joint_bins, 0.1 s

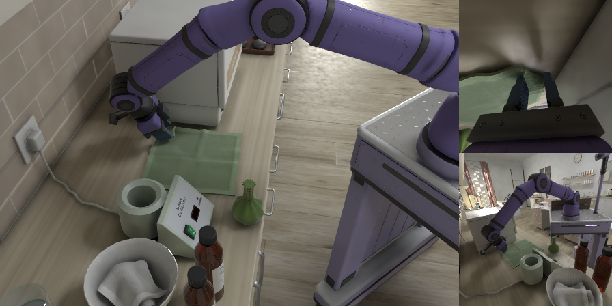R joints 40 67 -6 62 -18 70 -4, 722 -623 33, -47 -7 -88, -42 -86 29, 30. Camera 1108 229 772, -43 -61 -67, -81 58 0

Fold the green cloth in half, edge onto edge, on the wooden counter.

128 127 128 126 128 131 127 82
